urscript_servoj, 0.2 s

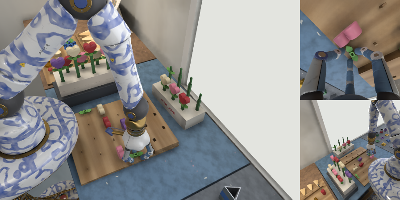R joints 16 40 -11 129 30 14 -71, 367 -155 27, 0 0 -100, 96 29 0, 29, tips 0 -23 146, 19 11 147, -20 11 147. Torso joints 588. Base. Camera 129 -568 792, 40 58 -71, 84 -54 4
servoj([0.2863, 0.6911, -0.1973, 2.2481, 0.5261, 0.2453, -1.2427])
rq_move(203)
set_thumb([0.000, -0.023, 0.146])
set_index([0.019, 0.011, 0.147])
set_middle([-0.020, 0.011, 0.147])
set_torso([0.588])
set_base([0.000, 0.000, 0.0000])

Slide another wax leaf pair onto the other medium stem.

rq_move(217)
set_thumb([0.000, -0.019, 0.146])
set_index([0.014, 0.008, 0.147])
set_middle([-0.015, 0.008, 0.147])
set_base([0.000, 0.000, 0.0001])
